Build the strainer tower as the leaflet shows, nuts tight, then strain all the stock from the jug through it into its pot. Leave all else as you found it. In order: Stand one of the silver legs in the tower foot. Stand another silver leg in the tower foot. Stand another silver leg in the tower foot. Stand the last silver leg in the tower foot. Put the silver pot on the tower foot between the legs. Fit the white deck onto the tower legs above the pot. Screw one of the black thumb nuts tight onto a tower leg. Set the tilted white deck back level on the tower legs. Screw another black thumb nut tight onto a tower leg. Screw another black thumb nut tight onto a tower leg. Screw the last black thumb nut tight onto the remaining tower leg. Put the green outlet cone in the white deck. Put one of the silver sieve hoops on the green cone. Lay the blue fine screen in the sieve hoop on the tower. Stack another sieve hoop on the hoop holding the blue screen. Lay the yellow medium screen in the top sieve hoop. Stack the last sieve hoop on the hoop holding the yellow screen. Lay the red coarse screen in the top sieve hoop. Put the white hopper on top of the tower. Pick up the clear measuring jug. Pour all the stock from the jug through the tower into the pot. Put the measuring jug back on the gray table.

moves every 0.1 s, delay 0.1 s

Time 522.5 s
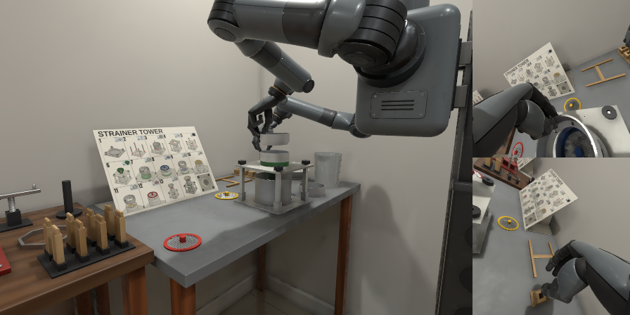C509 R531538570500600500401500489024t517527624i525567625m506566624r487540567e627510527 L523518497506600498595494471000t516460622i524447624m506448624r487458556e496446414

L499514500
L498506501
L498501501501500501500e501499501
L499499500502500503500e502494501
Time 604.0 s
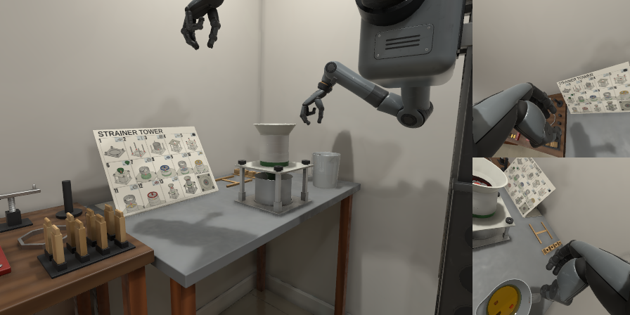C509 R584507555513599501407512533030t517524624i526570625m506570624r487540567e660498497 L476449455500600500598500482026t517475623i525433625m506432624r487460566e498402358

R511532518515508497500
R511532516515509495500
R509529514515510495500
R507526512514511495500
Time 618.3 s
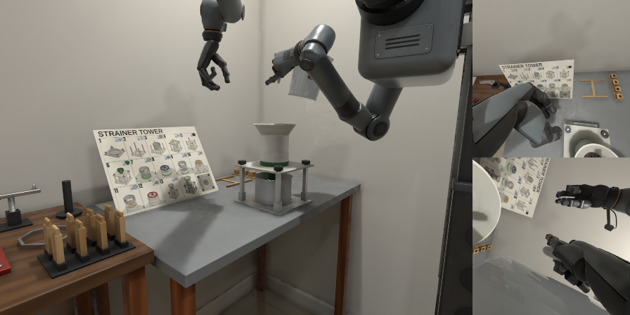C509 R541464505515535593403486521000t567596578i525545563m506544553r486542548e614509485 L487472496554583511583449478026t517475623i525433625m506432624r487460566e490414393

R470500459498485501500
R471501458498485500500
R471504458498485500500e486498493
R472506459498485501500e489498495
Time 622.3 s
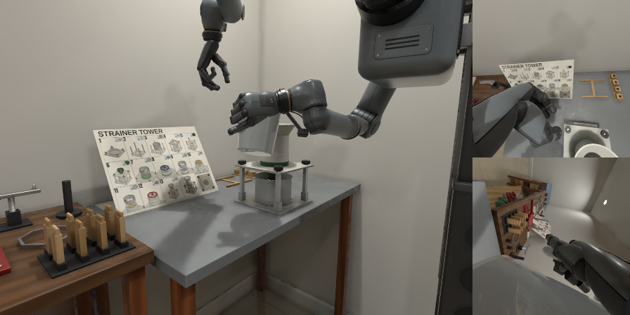C509 R495504436426539554435477428000t567596578i525545563m506544553r486542548e609507488 L487472496554583511583449478026t517475623i525433625m506432624r487460566e490414393

hold
hold
hold
hold
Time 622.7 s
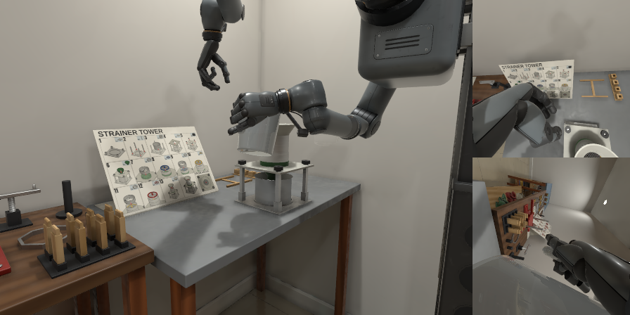C509 R495504436426539554435477428000t567596578i525545563m506544553r486542548e609507488 L487472496554583511583449478026t517475623i525433625m506432624r487460566e490414393

hold
hold
hold
hold
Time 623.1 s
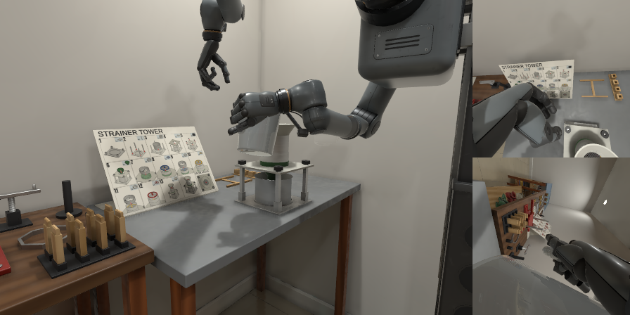C509 R495504436426539554435477428000t567596578i525545563m506544553r486542548e609507488 L487472496554583511583449478026t517475623i525433625m506432624r487460566e490414393

hold
hold
hold
hold
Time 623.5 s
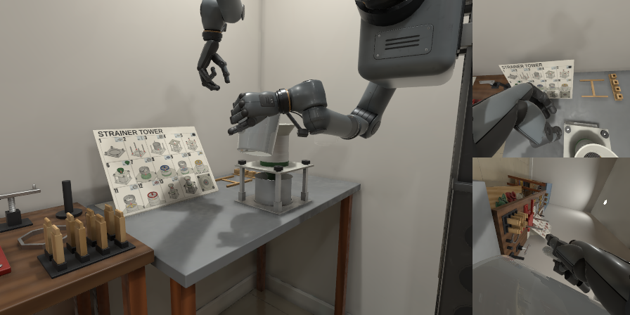C509 R495504436426539554435477428000t567596578i525545563m506544553r486542548e609507488 L487472496554583511583449478026t517475623i525433625m506432624r487460566e490414393

hold
hold
hold
hold
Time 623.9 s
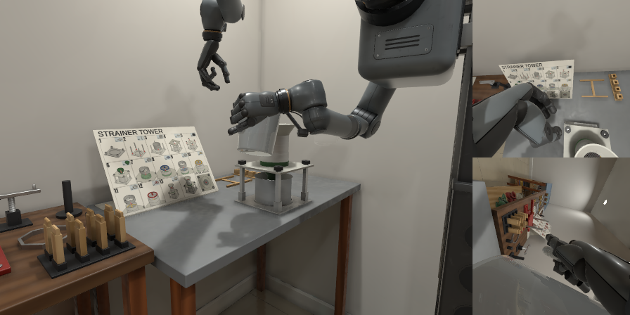C509 R495504436426539554435477428000t567596578i525545563m506544553r486542548e609507488 L487472496554583511583449478026t517475623i525433625m506432624r487460566e490414393

hold
hold
hold
hold
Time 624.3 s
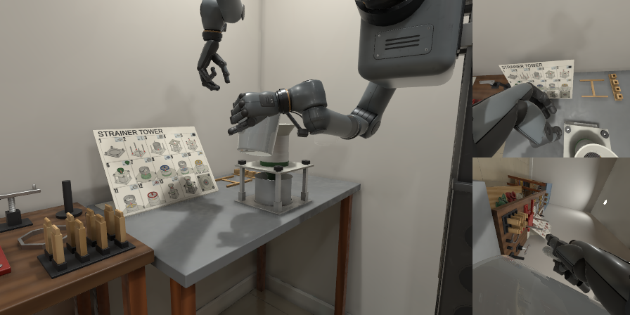C509 R495504436426539554435477428000t567596578i525545563m506544553r486542548e609507488 L487472496554583511583449478026t517475623i525433625m506432624r487460566e490414393

hold
hold
hold
hold
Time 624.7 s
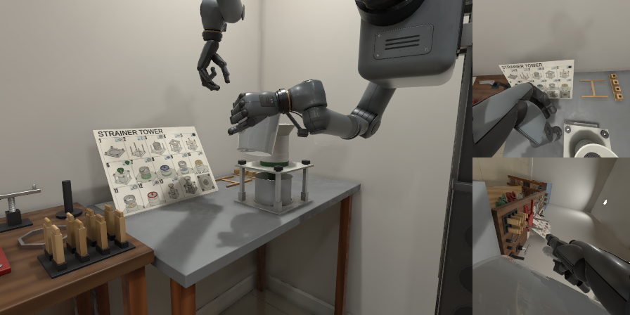C509 R495504436426539554435477428000t567596578i525545563m506544553r486542548e609507488 L487472496554583511583449478026t517475623i525433625m506432624r487460566e490414393

hold
hold
hold
hold
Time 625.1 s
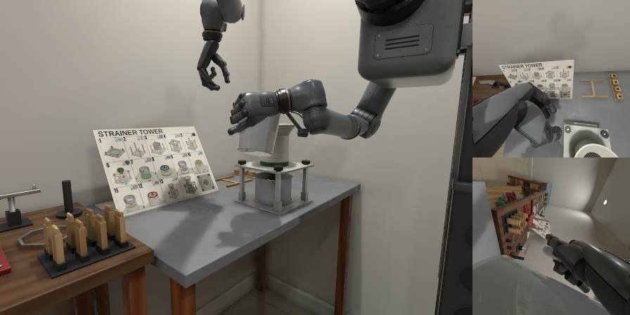C509 R495504436426539554435477428000t567596578i525545563m506544553r486542548e609507488 L487472496554583511583449478026t517475623i525433625m506432624r487460566e490414393

hold
hold
hold
hold
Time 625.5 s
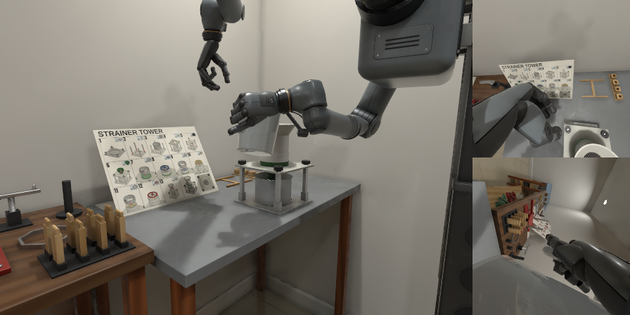C509 R495504436426539554435477428000t567596578i525545563m506544553r486542548e609507488 L487472496554583511583449478026t517475623i525433625m506432624r487460566e490414393

hold
hold
hold
hold
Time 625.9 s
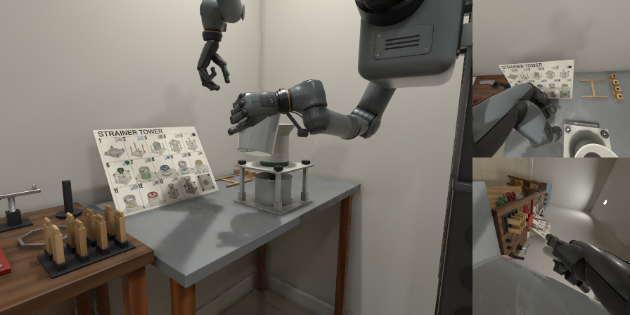C509 R495504436426539554435477428000t567596578i525545563m506544553r486542548e609507488 L487472496554583511583449478026t517475623i525433625m506432624r487460566e490414393

hold
hold
hold
hold
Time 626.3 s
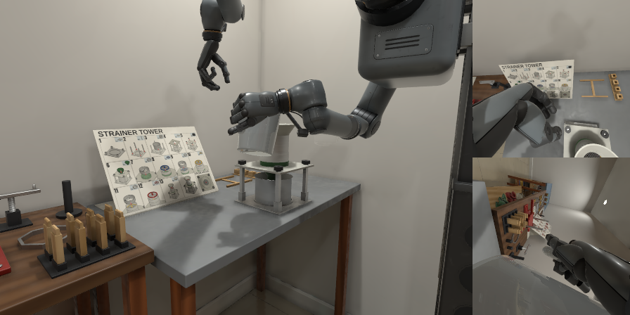C509 R495504436426539554435477428000t567596578i525545563m506544553r486542548e609507488 L487472496554583511583449478026t517475623i525433625m506432624r487460566e490414393

hold
hold
hold
hold
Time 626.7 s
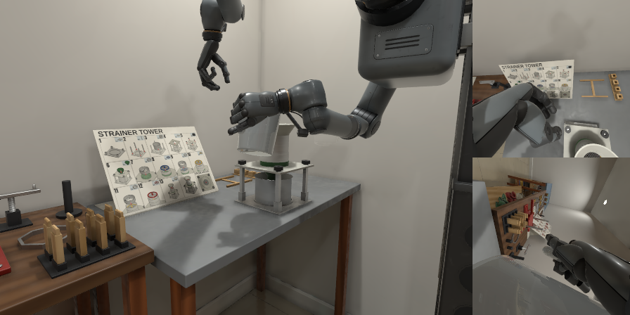C509 R495504436426539554435477428000t567596578i525545563m506544553r486542548e609507488 L487472496554583511583449478026t517475623i525433625m506432624r487460566e490414393

hold
hold
hold
hold
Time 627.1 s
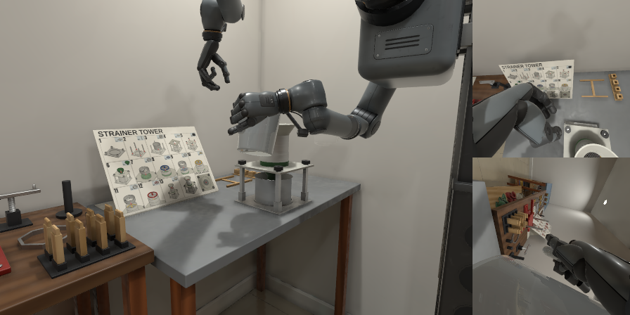C509 R495504436426539554435477428000t567596578i525545563m506544553r486542548e609507488 L487472496554583511583449478026t517475623i525433625m506432624r487460566e490414393

hold
hold
hold
hold
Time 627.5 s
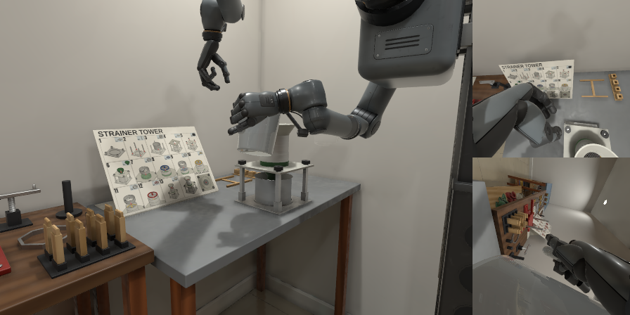C509 R495504436426539554435477428000t567596578i525545563m506544553r486542548e609507488 L487472496554583511583449478026t517475623i525433625m506432624r487460566e490414393

hold
hold
hold
hold
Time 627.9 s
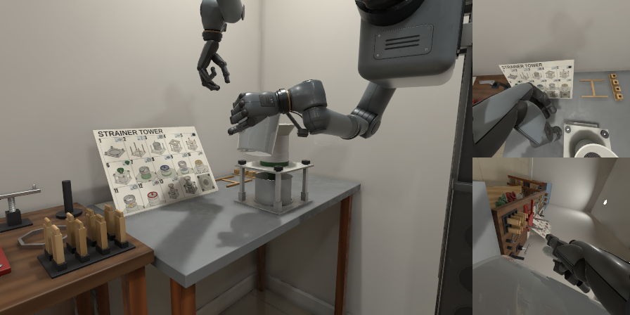C509 R495504436426539554435477428000t567596578i525545563m506544553r486542548e609507488 L487472496554583511583449478026t517475623i525433625m506432624r487460566e490414393

hold
hold
hold
hold
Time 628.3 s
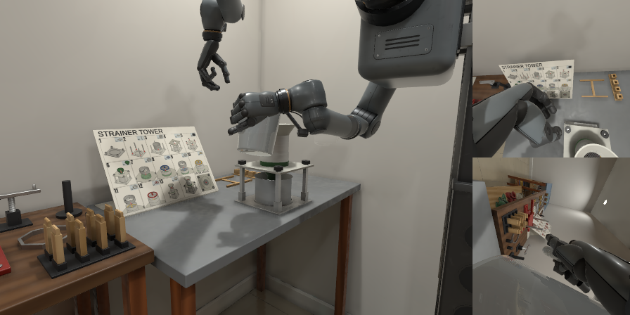C509 R495504436426539554435477428000t567596578i525545563m506544553r486542548e609507488 L487472496554583511583449478026t517475623i525433625m506432624r487460566e490414393

hold
hold
hold
hold
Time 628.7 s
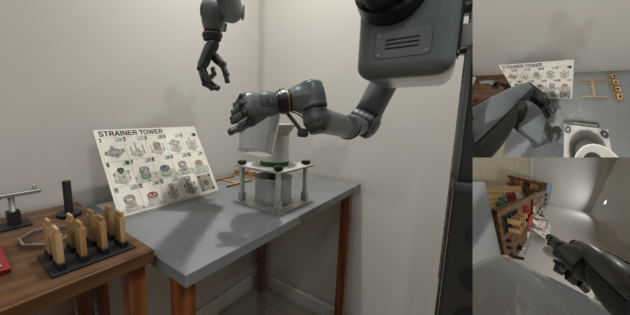C509 R495504436426539554435477428000t567596578i525545563m506544553r486542548e609507488 L487472496554583511583449478026t517475623i525433625m506432624r487460566e490414393

hold
hold
hold
hold
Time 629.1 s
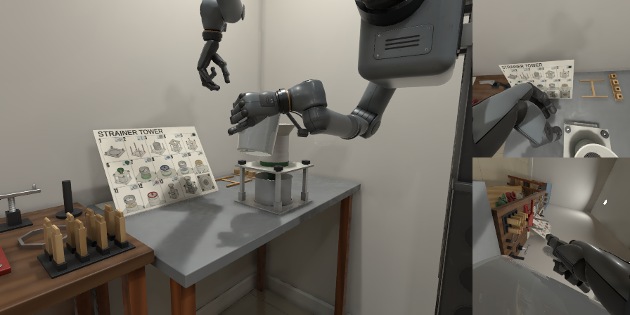C509 R495504436426539554435477428000t567596578i525545563m506544553r486542548e609507488 L487472496554583511583449478026t517475623i525433625m506432624r487460566e490414393

hold
hold
hold
hold
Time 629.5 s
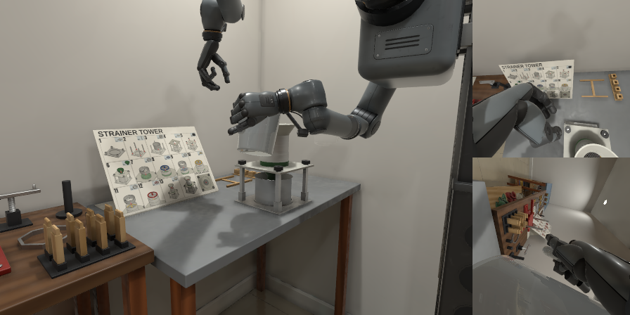C509 R495504436426539554435477428000t567596578i525545563m506544553r486542548e609507488 L487472496554583511583449478026t517475623i525433625m506432624r487460566e490414393

hold
hold
hold
hold
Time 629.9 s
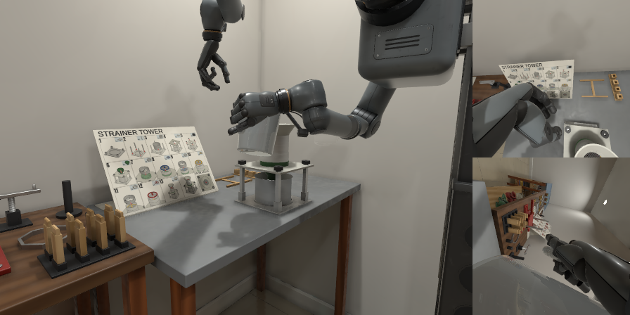C509 R495504436426539554435477428000t567596578i525545563m506544553r486542548e609507488 L487472496554583511583449478026t517475623i525433625m506432624r487460566e490414393

hold
hold
hold
hold
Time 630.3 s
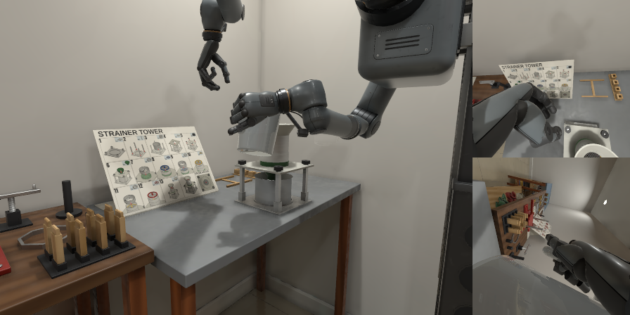C509 R495504436426539554435477428000t567596578i525545563m506544553r486542548e609507488 L487472496554583511583449478026t517475623i525433625m506432624r487460566e490414393

hold
R501498500500500499500
R501496501499500500500
R502494502498500501500
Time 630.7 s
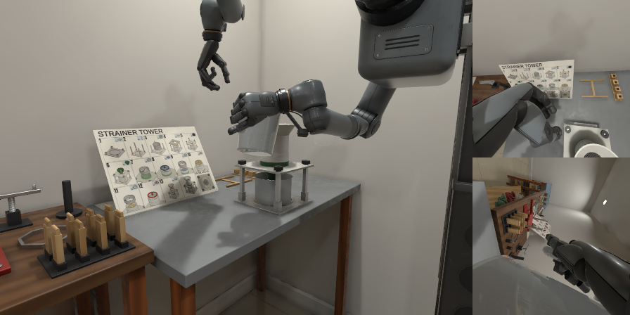C509 R495504437425539554435476428000t567596578i525545563m506544553r486542548e609507488 L487472496554583511583449478026t517475623i525433625m506432624r487460566e490414393

R502492503497500501500
R503490505495500502500
R504487506492500504500
R505485508491500505500
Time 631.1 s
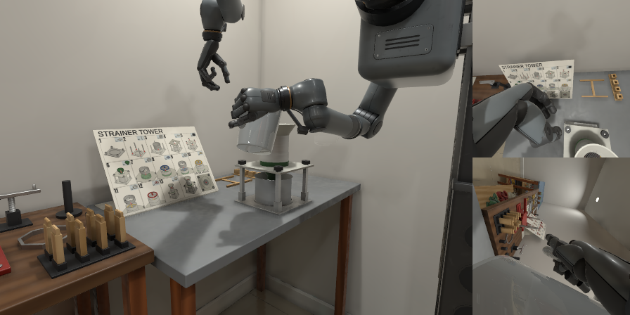C509 R496500438424539551436468430000t567596578i525545563m506544553r486542548e611507489 L487472496554583511583449478026t517475623i525433625m506432624r487460566e490414393

R505485509491500505500
R505484510491499505500
R506484510491499505500e513500506
R506484510491500505500e512500504
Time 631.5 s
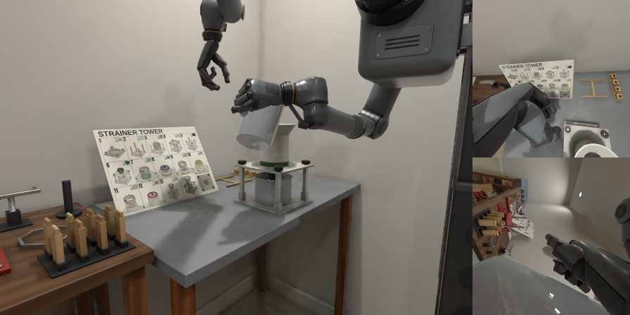C509 R497494442419539544441452435000t567596578i525545563m506544553r486542548e617508490 L487472496554583511583449478026t517475623i525433625m506432624r487460566e490414393

R505485509492500505500e511500503
R505486508493500504500e509500502
R505488507494500503500e508501502
R503491505496500502500e505500502
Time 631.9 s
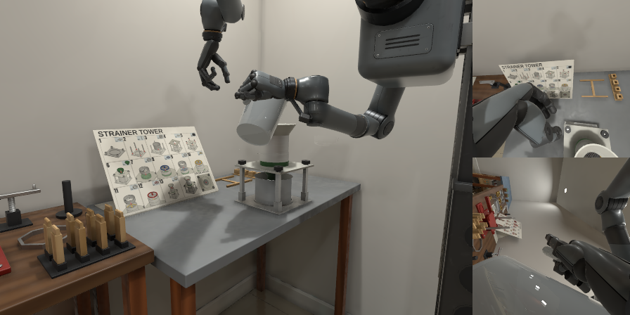C509 R499487446416538539446439442000t567596578i525545563m506544553r486542548e622508491 L487472496554583511583449478026t517475623i525433625m506432624r487460566e490414393

R502493504497500501500e504500501
R502495503498500500500e502500501
R502497501e501500502
R501498499500500499500e500500501
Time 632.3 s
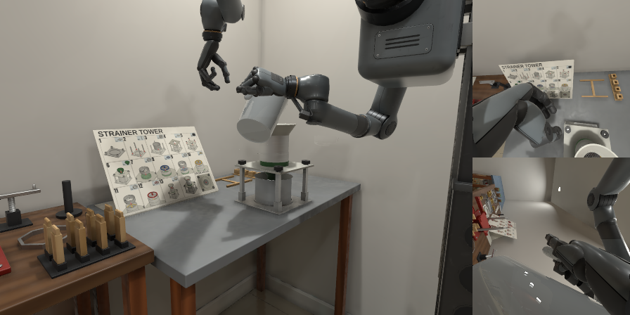C509 R500485448415537537448435445000t567596578i525545563m506544553r486542548e624508491 L487472496554583511583449478026t517475623i525433625m506432624r487460566e490414393

Re499500501
Re499500502
R501499500500500499500e499499502
Re499499502
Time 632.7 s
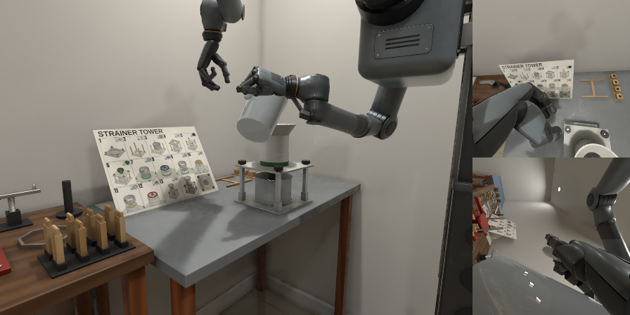C509 R500485448415537537448435445000t567596578i525545563m506544553r486542548e624508491 L487472496554583511583449478026t517475623i525433625m506432624r487460566e490414393

hold
hold
hold
hold
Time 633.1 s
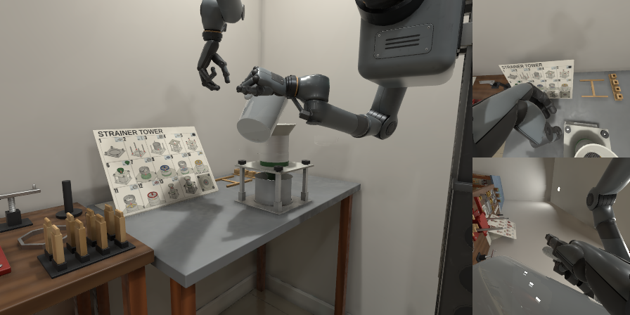C509 R500485448415537537448435445000t567596578i525545563m506544553r486542548e625508491 L487472496554583511583449478026t517475623i525433625m506432624r487460566e490414393

R501498499
hold
hold
hold
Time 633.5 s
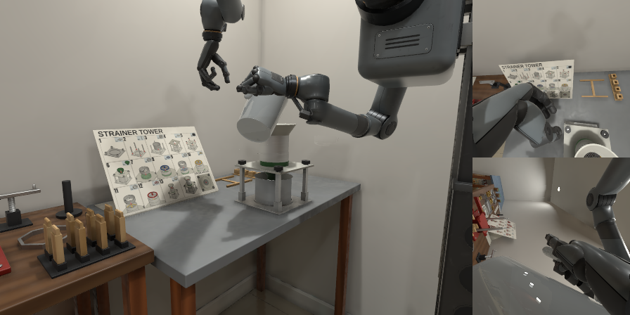C509 R500485448415537537448435445000t567596578i525545563m506544553r486542548e625508491 L487472496554583511583449478026t517475623i525433625m506432624r487460566e490414393

hold
Ri500501496
hold
hold
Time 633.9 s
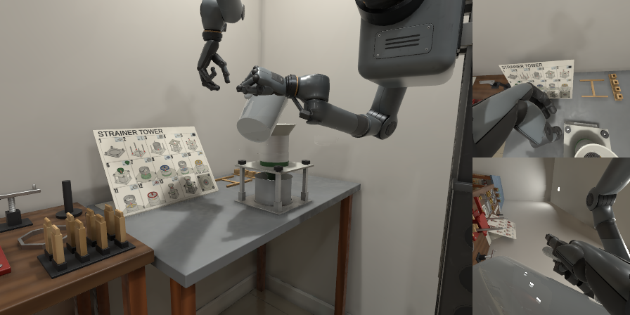C509 R500485448415537537448435445000t567596578i525545562m506544553r486542548e624508491 L487472496554583511583449478026t517475623i525433625m506432624r487460566e490414393

hold
hold
hold
R501500500500500499500
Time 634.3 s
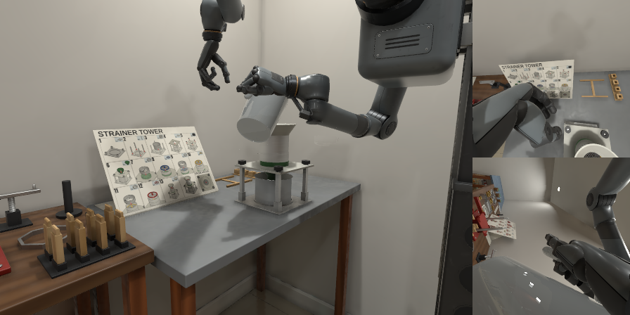C509 R500485448415537537448435445000t568596578i525545562m506544553r486542548e625508491 L487472496554583511583449478026t517475623i525433625m506432624r487460566e490414393

hold
hold
hold
hold
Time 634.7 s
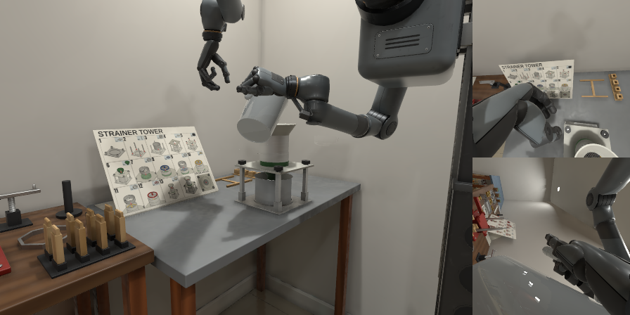C509 R500485448415537537448434445000t568596578i525545562m506544553r486542548e625508491 L487472496554583511583449478026t517475623i525433625m506432624r487460566e490414393

R501498499
hold
R502499500500500499500e500500502
R502499501499500500500e502500501
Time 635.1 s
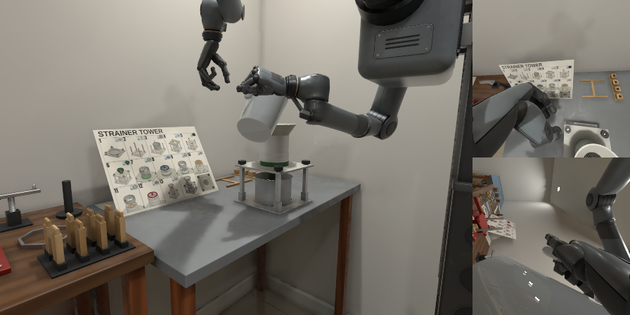C509 R500485448415537537448434445000t568596578i525545562m506544553r486542548e625508491 L487472496554583511583449478026t517475623i525433625m506432624r487460566e490414393

R502498503498500501500e503500501
R503496505498500501500e504500502
R504496506498500500500e505499503
R504495506498500500500e505499504
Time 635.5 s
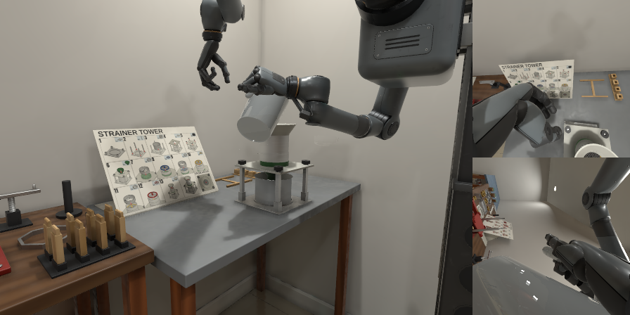C509 R501484449414535536450431447000t568596578i525545562m506544553r486542548e626508491 L487472496554583511583449478026t517475623i525433625m506432624r487460566e490414393

R504496506498501500500e504499503
R503496506498501500500e504499503
R503496505498500500500e503499503
R503496503498500500500e503500502
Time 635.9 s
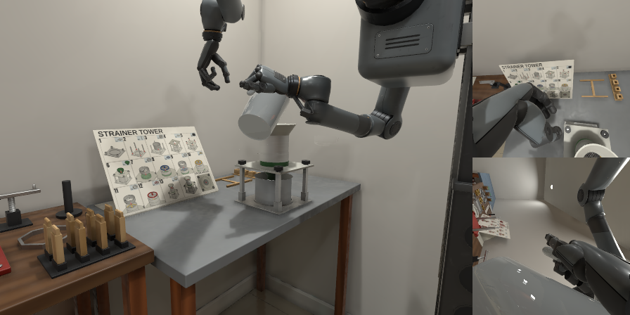C509 R502482452413535535451429450000t568596578i525545562m506543553r486542548e629508492 L487472496554583511583449478026t517475623i525433625m506432624r487460566e490414393

R502497501499500500500e502500501
R502497501499500500500e501500501
Re501500501
R501498501499500499500e501500501
